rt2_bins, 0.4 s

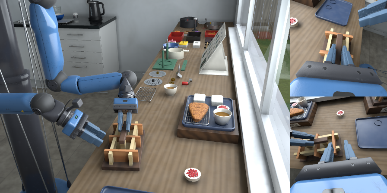R 462 318 139, 33 73 -60, 91 -41 0, 35. L 378 426 105, 73 -32 -60, -40 -91 0, 21. Base. Camera 1259 224 682, -85 28 -44, 33 94 -3

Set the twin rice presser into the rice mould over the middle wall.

0 128 128 128 128 128 128 160 128 128 124 128 128 128 220 128 128 128
